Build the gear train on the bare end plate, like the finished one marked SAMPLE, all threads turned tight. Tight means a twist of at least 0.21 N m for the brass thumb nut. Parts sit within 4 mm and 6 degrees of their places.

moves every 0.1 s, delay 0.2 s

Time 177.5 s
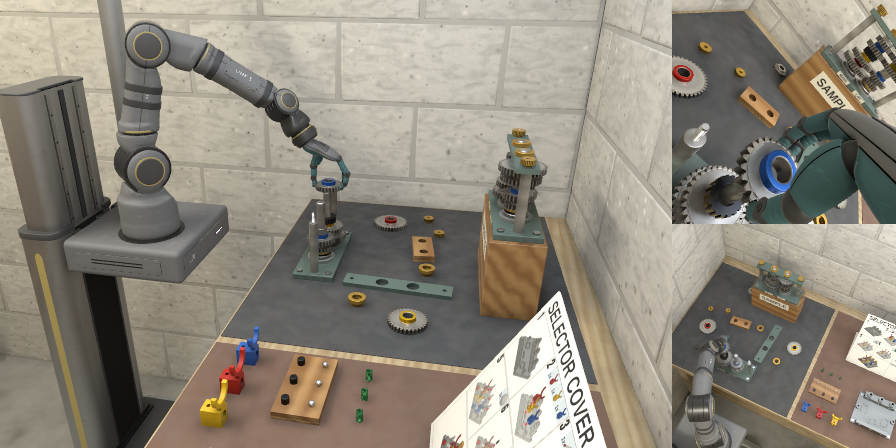C524 R494619574500600499598500479054t513506605i520573605m506572605e401535556

hold
R500502498
R500505497
R500508497
R500509498
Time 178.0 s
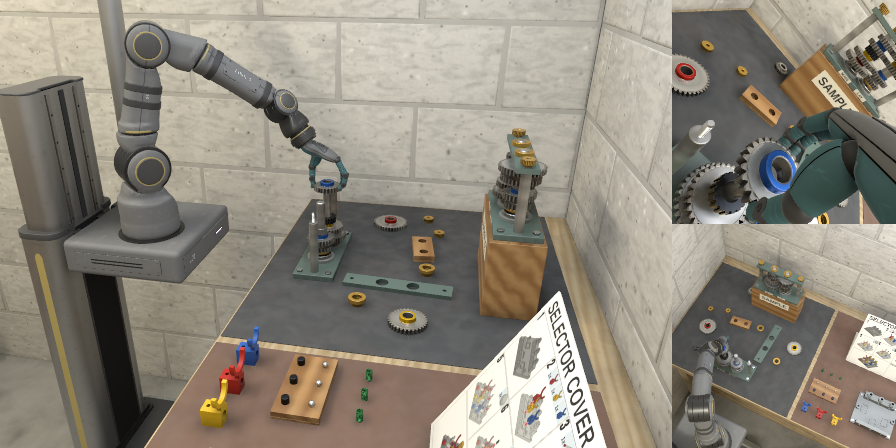C524 R494620574500600499598500479054t513506605i520573605m506572605e401535556

R500511499
R500514499
R500522499
R500531499
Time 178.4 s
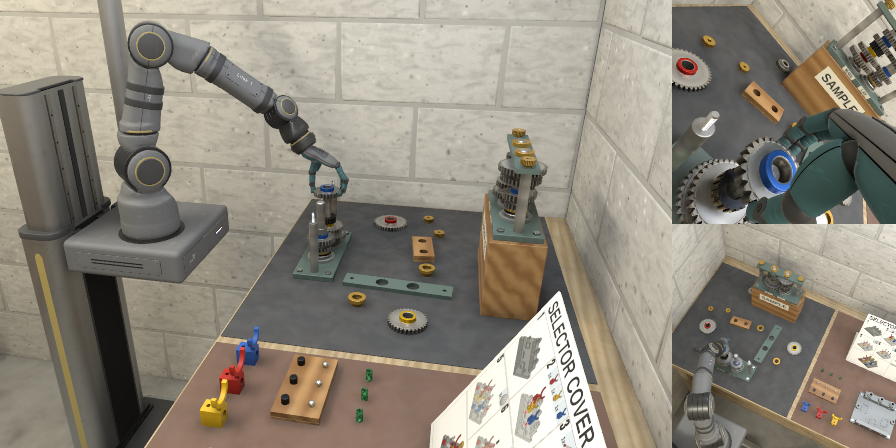C524 R494624574500600499598500479054t513506605i520573605m506572605e403536558

R500533499
R500530499
R500519499
R499510499
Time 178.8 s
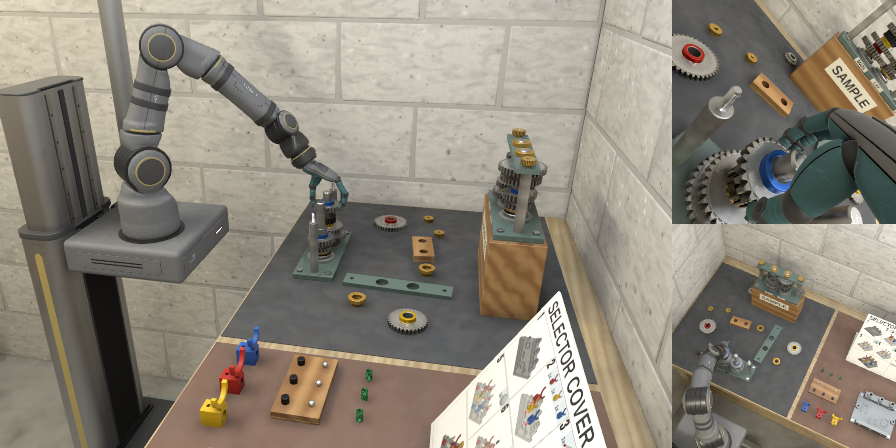C524 R494635573500600499598500479054t513506605i520573605m506572605e408538562

hold
hold
hold
hold
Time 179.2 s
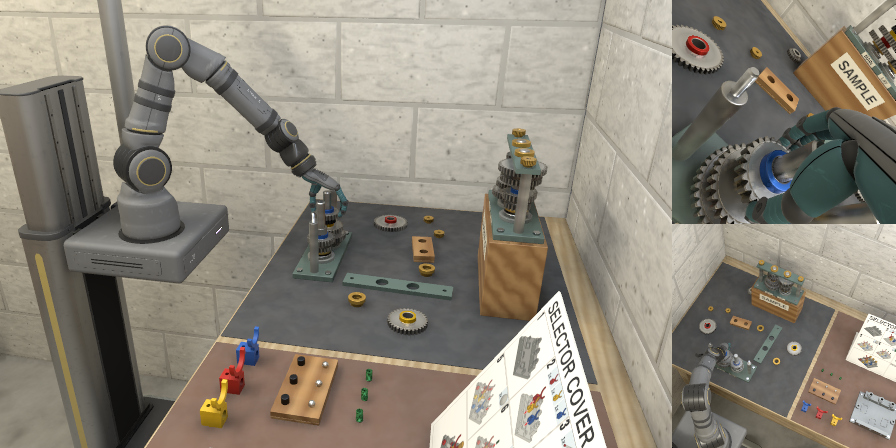C524 R493637573500600499598500479056t513505605i520573605m506573605e410538563

hold
Rt501518499i499490500m500492499
Rt500499500i500499500m500499500
Ri500501500m500501500
Rt500499500i500502500m500501500
R500500499t500499500i500502500m500502500
Rt500498500i500502500m500503500
Rt500493500i500507500m500508500
Rt500494500i500505500m500506500
Rt500496500
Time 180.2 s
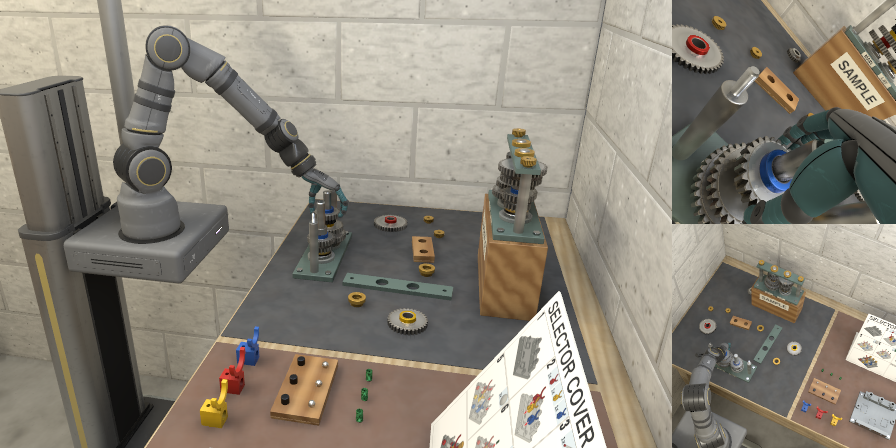C524 R493637573500600499598500479061t513502605i520576605m506576605e410538563

hold
R501494499t500501500
R501482499
R501467498500502500500m500499500
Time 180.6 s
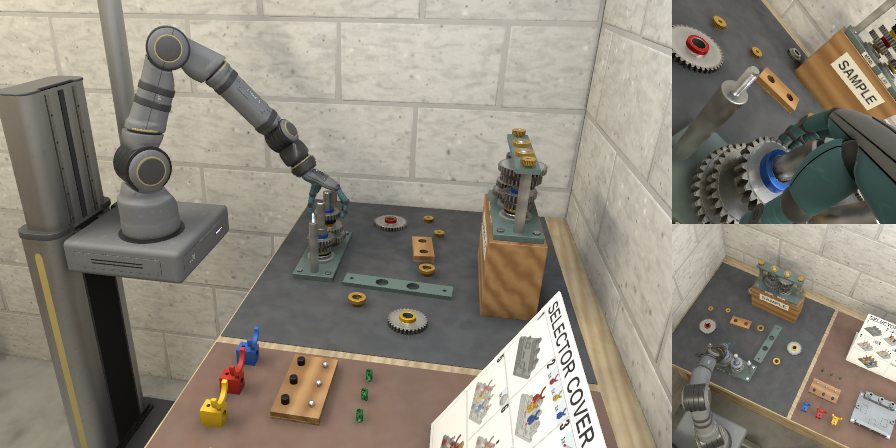C524 R493637573500600499598500479071t513497605i520581605m506581605e410538563

R502452495500506500500
R506448486500509500500t500504500i500495500m500495500
R512453472501512500500t500510500i500489500m500490500
R519468458501513500500t500510500i500488500m500488500
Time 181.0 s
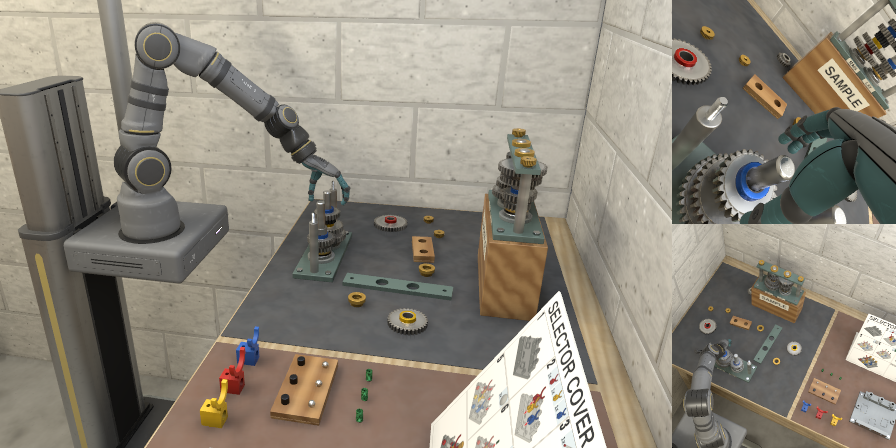C524 R494624572500600499597500474069t513499605i520580605m506580605e404536558

R525485447500515500500t500509500i500496500m500495500
R528500441500516500500t500502500i500496500m500495500
R528511439500516500500t500503500
R528518438500516500500t500500499i500499500m500498500
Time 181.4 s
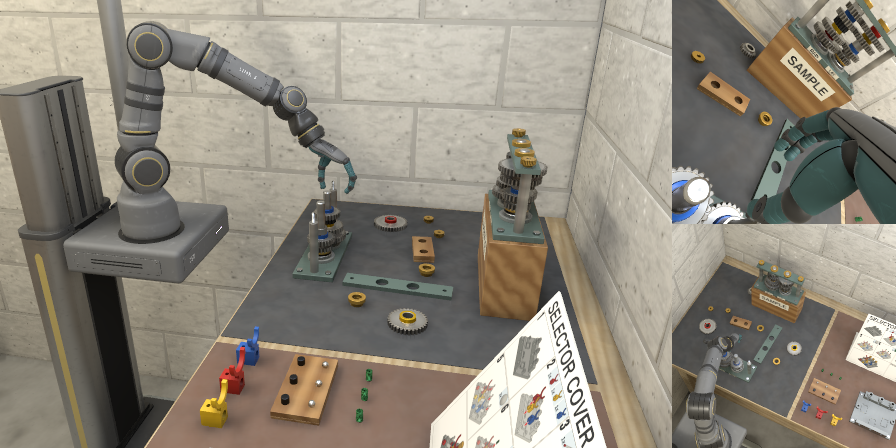C524 R501616557500600500591500459049t513509605i520570606m506570606e406536556

R527523439500516500500t500512499i499494500m500494499
R528526440500516500500t500502500i500499500m500499500
R527527440500516500500
R527527440499516499500m500502500
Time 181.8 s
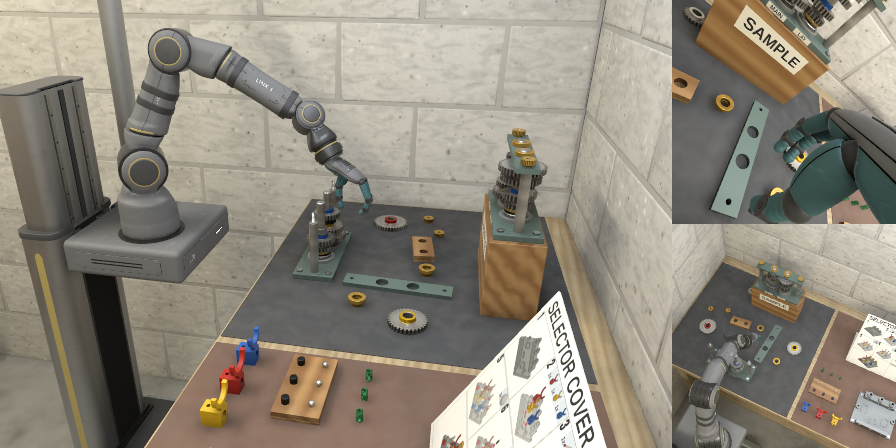C524 R510623537499600500582501443038t513515604i520566606m506565605e418540558

R527527441499516499500
R527528441499516499500m500501500
R527528441500516499500
R526528441500516499500
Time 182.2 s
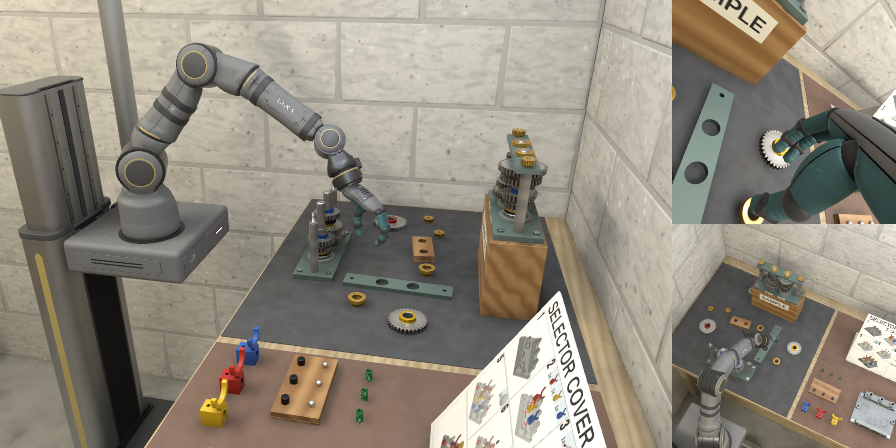C524 R519632517499600500570500429043t513512605i520567606m506567605e432549555

R526527442500515499500
R523524448500514500500
R519520458500512500500
R513514471500508499500
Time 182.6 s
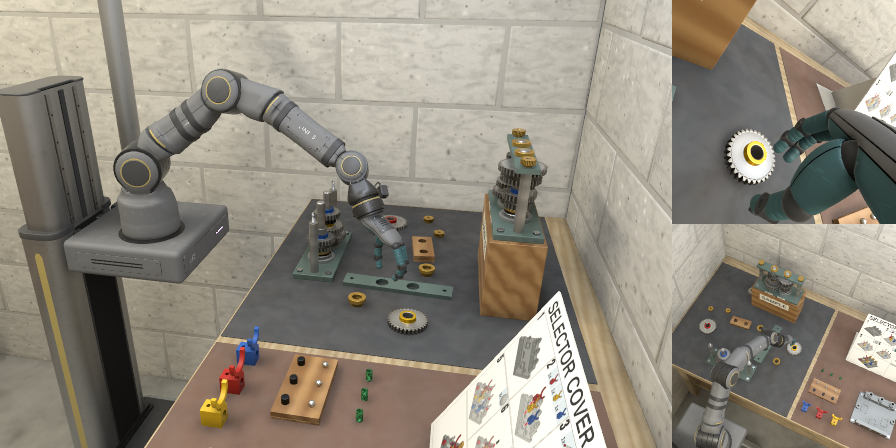C524 R528642497499600500555501417043t513512605i520567606m506568605e445563547

R507508484
R503503493
hold
hold
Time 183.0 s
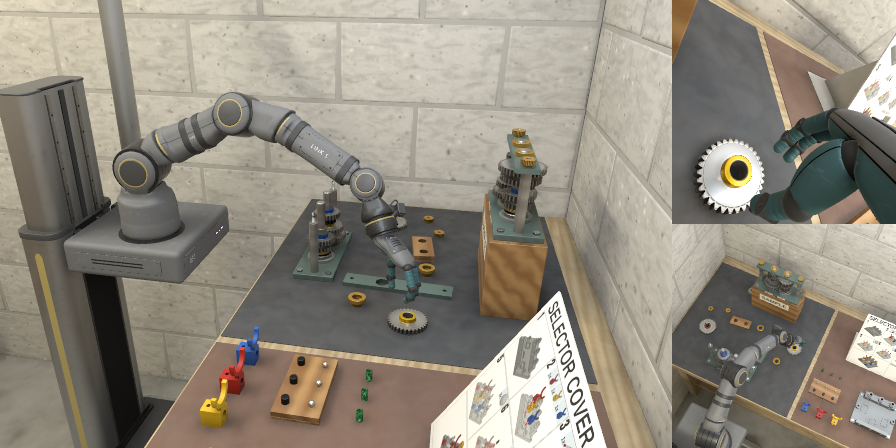C524 R531645491500600501551500414043t513512605i520567606m506568605e449570543

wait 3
R500499500
hold
R500499500
R500499500
hold
hold
R504510500500501500500
R508521500
R510529499
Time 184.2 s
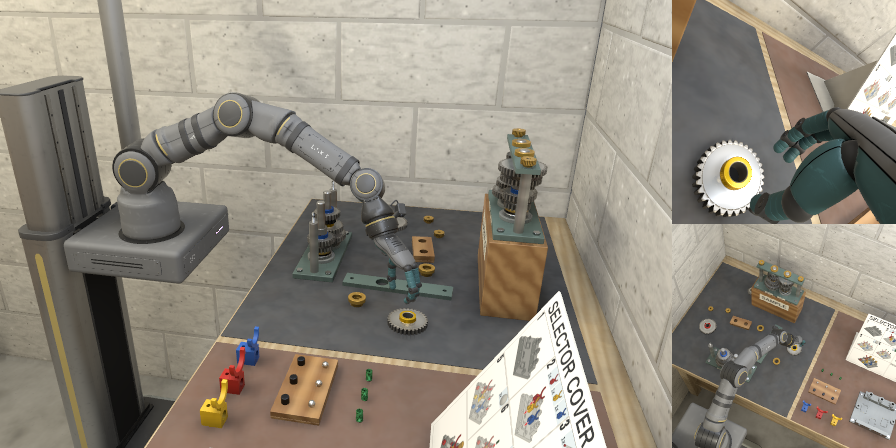C524 R531645491500600500551500414043t513512605i520567606m506568605e449570543

R509531499
R507527499
R505522500
hold
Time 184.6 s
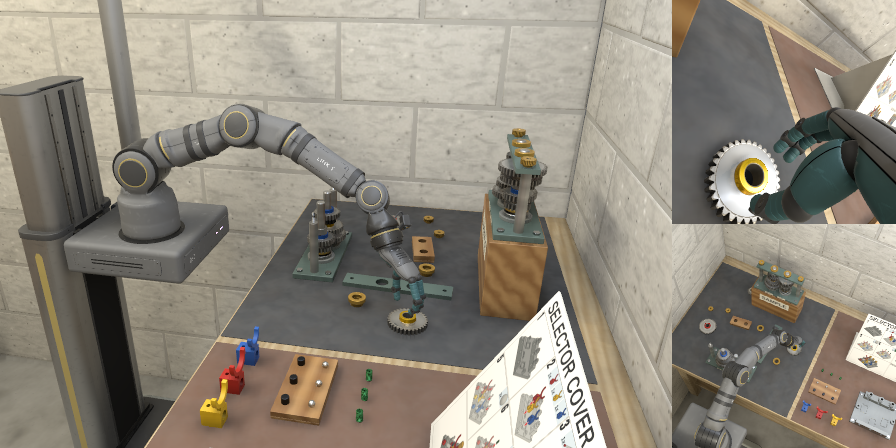C524 R534654491500600500550500413043t513512605i520567606m506568605e452579542

R501506500
hold
Rt500503500i500497500m500497500
Rt500505500i500495500m500495500
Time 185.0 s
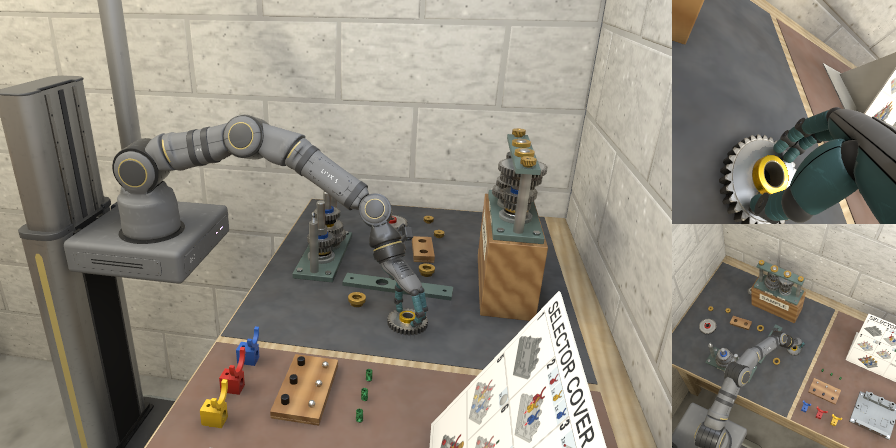C524 R535658491500600500550500413043t513512605i520567606m506567605e453581542

R500500500500500501500i500495500
Rt500505500i500494500m500495500
Rt500505500i500494500m500495500
Rt500505500i500494500m500495500
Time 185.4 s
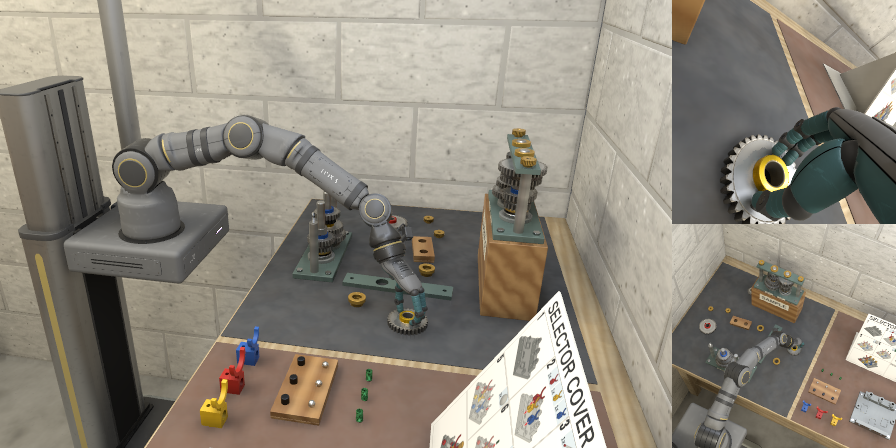C524 R535658491500600500550500413035t513515605i520562606m506563605e453582542

Rt500505500i500499500m500495500
Rt500508498i499495499m500497499
Rt501522493i498489496m499491496
Rt503534486i497482494m499484493
Rt504536484i498481493m499483492
R499500499i498480494m500482493
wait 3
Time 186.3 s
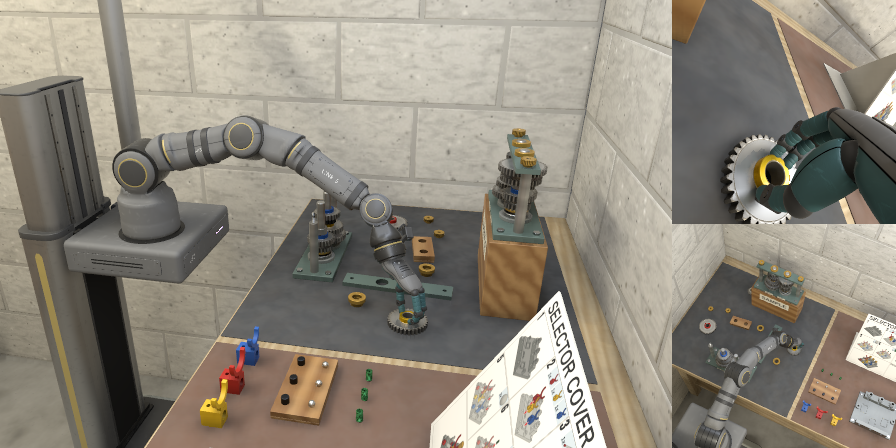C524 R535658491500600500550500413026t513520604i522558605m506559605e453582542

R500489500
R499476501
R496458507
R490446514
R483441524
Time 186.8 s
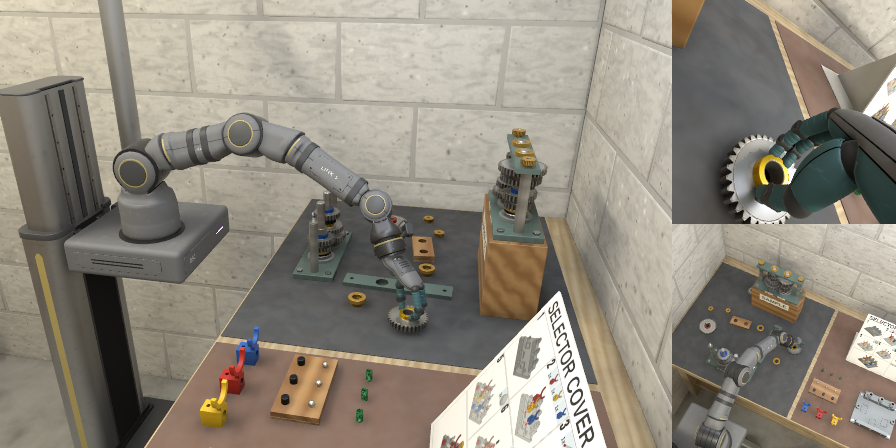C524 R535653492499600500550501413026t513520604i522558606m506559605e452578543

R477443533
R472449541
R468456545
R465463549
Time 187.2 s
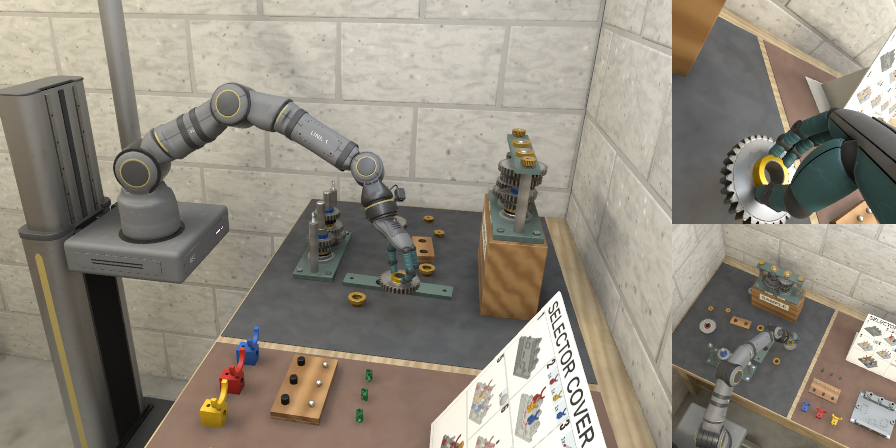C524 R527633503500600500550500413026t513520604i522558606m506559605e444562550

R464467551
R463471553
R462474554
R462477554
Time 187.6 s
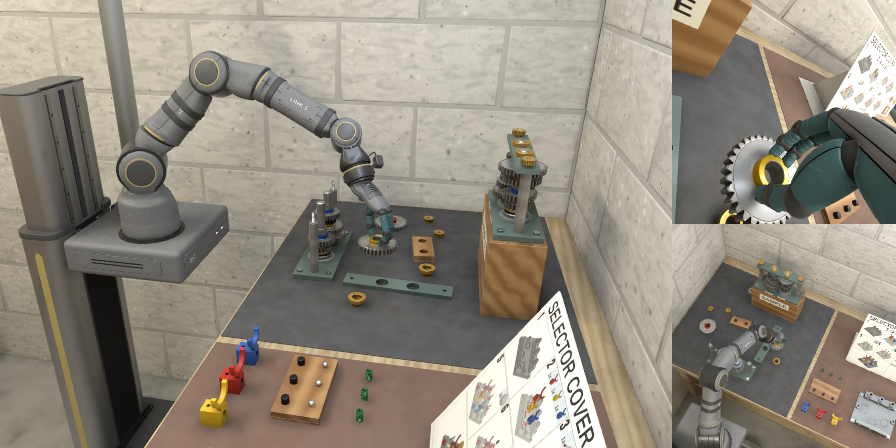C524 R516622520500600500550500413026t513520604i522558606m506559605e431549560

R461478554
R461480555
R461482555
R462487555
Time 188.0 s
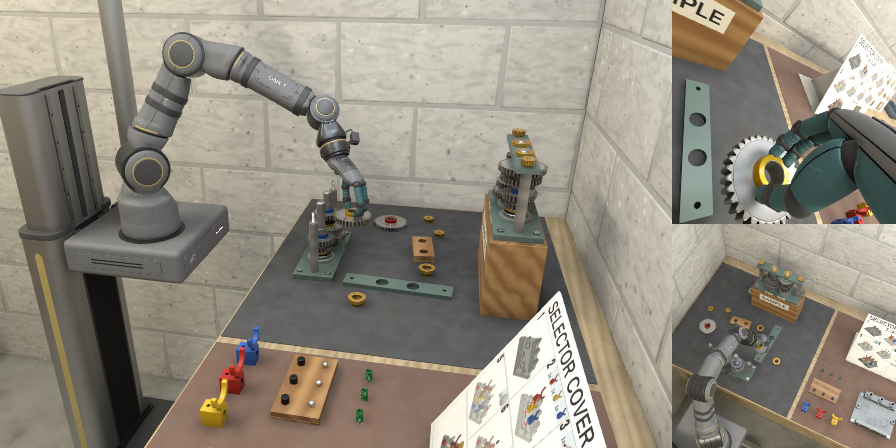C524 R505616536500600500550500413026t513520604i522558606m506559605e416540563

R464492552t505535485i496480493m498481492
R471501542
R480508529
R489509515
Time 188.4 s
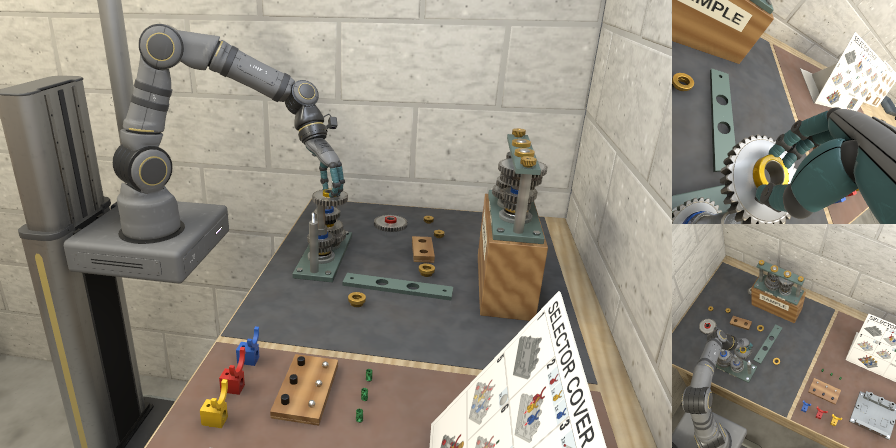C524 R492614554500600500550500413026t514520604i522558606m504559605e406537561

hold
hold
hold
hold
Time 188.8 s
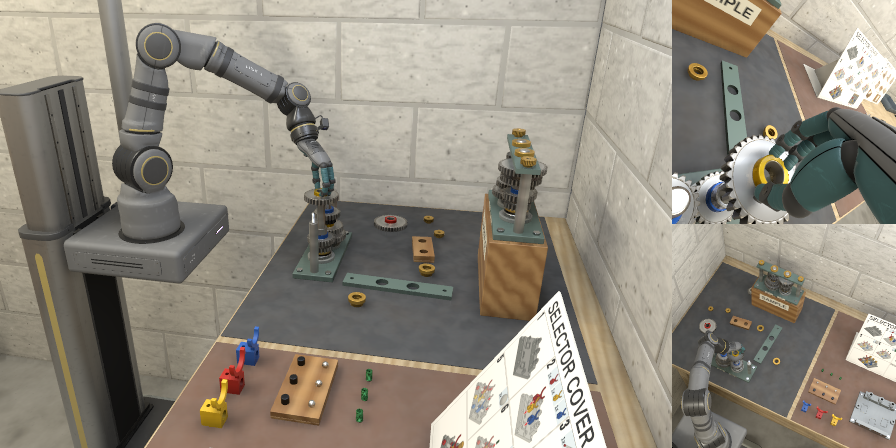C524 R490616557500600500550500413026t514520605i521558606m504558605e405537561

hold
hold
R500499499
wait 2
R500502498499500500500
R499505498
R499508498t502535484i496479492m501483492
R499508498
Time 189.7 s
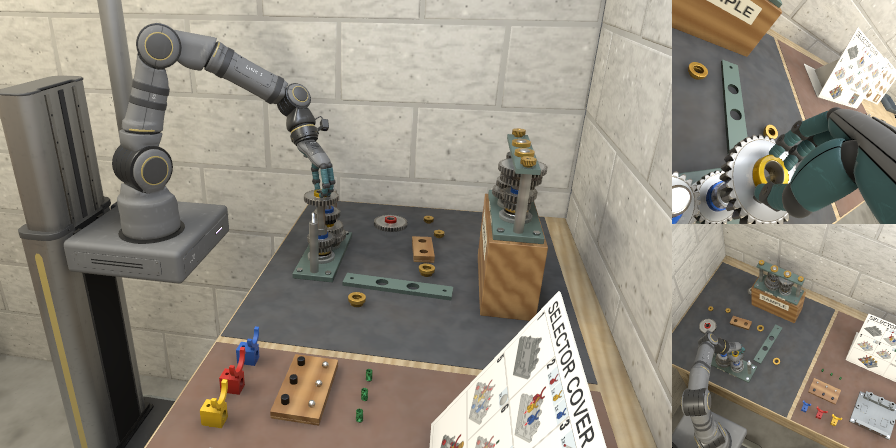C524 R490618557499600499550500413026t514520605i521558606m504558605e406537562

R500510499
R500514499
R500523499
R500531499
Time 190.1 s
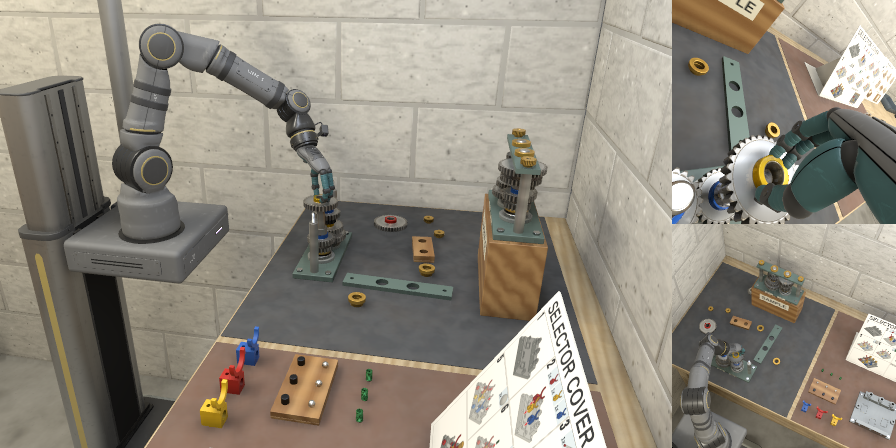C524 R490622557499600499550499413026t513520604i521558605m506559605e407537563

R500532499
R500529499
R499519499
hold
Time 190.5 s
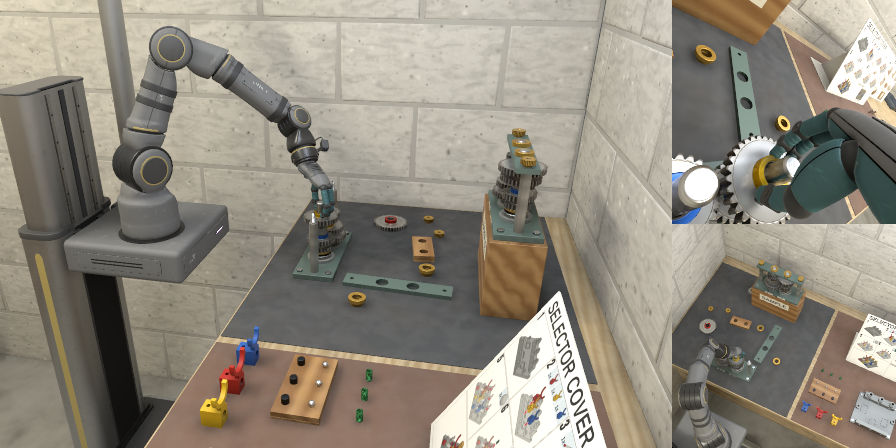C524 R490632557499600499550499413026t513520604i521558605m506559605e412540567

hold
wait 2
R500501499t502519495i498490498m499491497
Rt500499500i500499500m500499500
Ri500501500m500501500
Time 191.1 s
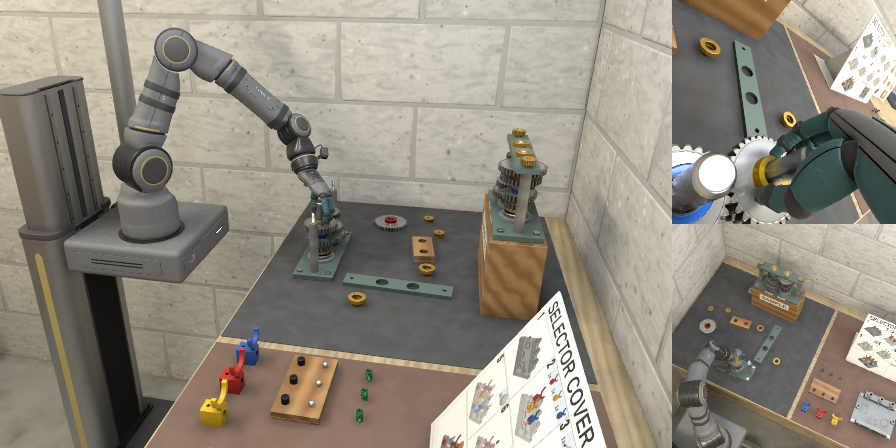C524 R490634557500600499550499413026t513519604i521558605m506559605e413540568

Rt500499500i500502500m500502500
Rt500499500i500502500m500502500
Rt500498500i500503500m500503500
Rt500492500i500509500m500508500
Rt500491500i499510500m500509500
Ri499509500
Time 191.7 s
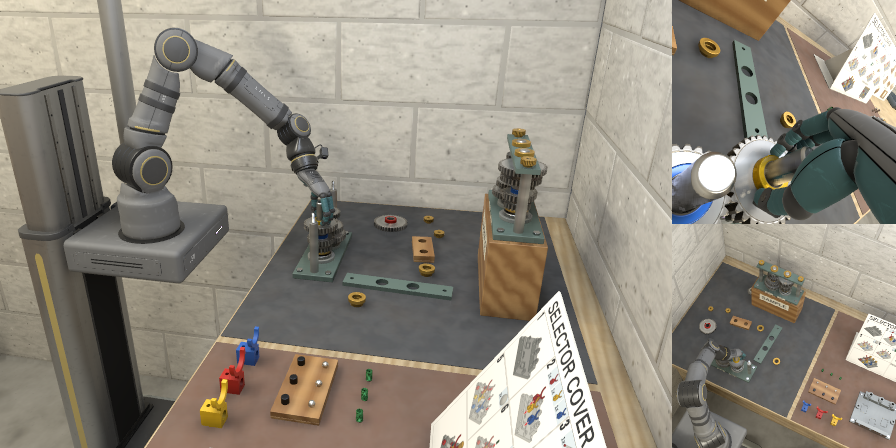C524 R490634557500600499550499413032t513517604i521561605m506562605e413540568

Ri499506499m500505499
R500496499i499503499
R500488499t500502500i500501500m499500500
R500480499t501513499i500494500m500494500
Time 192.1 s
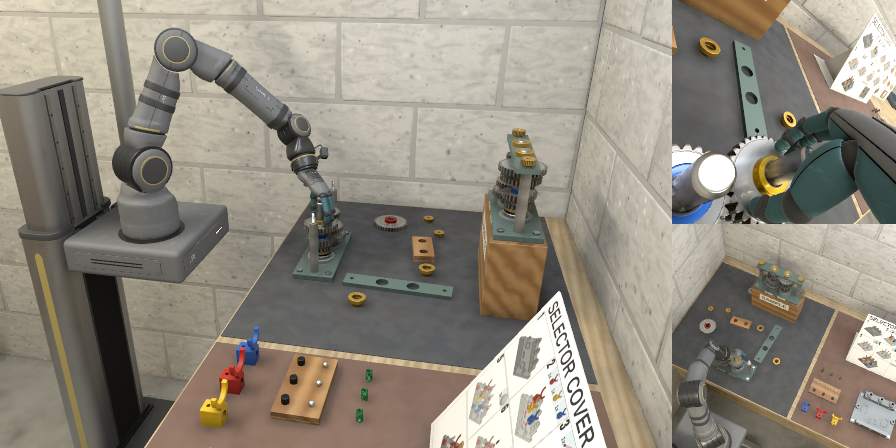C524 R490634557500600499550499413049t513509604i520571605m506570605e413540568

R500477499t502526495i500487499m500487498
R500480499t500501500i500498500m500499500
Rt499493501i500500501m500501501
R501494499t499486502
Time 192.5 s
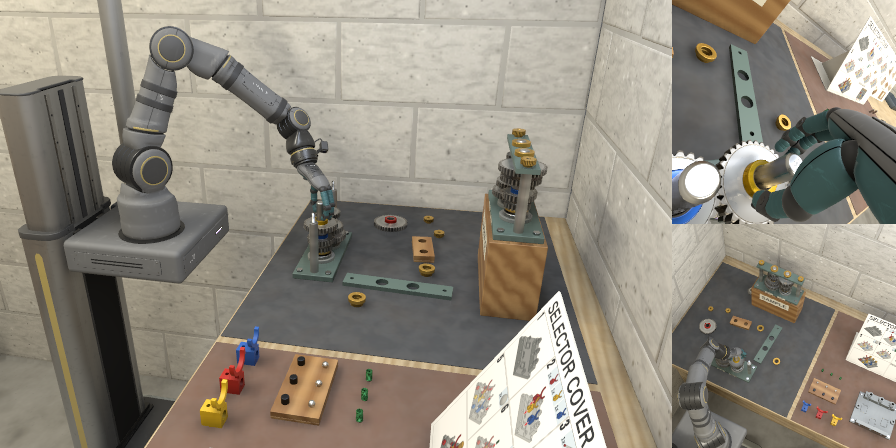C524 R490628557500600499550499413027t514524603i520564605m505563604e410539565

Rt499493500i500501500
hold
hold
Rt501500500
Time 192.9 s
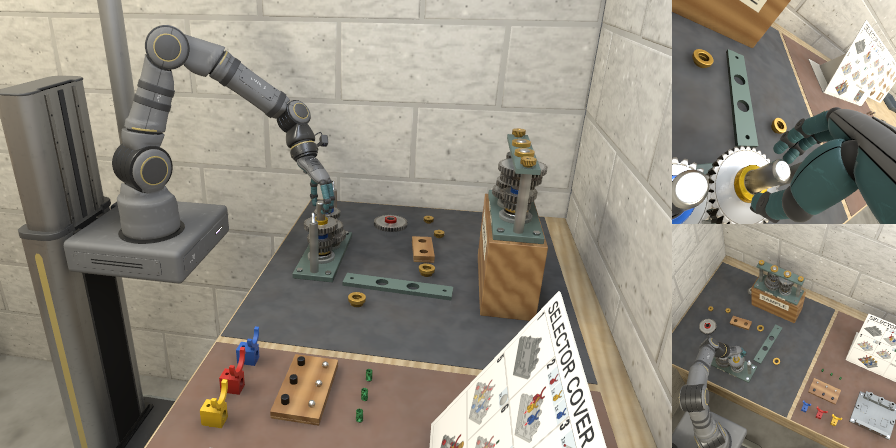C524 R490626557499600499550499413042t512512604i520567605m505567605e409538565

Rt513507501i501509500m500504501
Rt536525494i501523497m500515501
Rt545543481i502542486m499543494
Rt533557467i502541481m498550487
Rt506556461i501528483m498542483
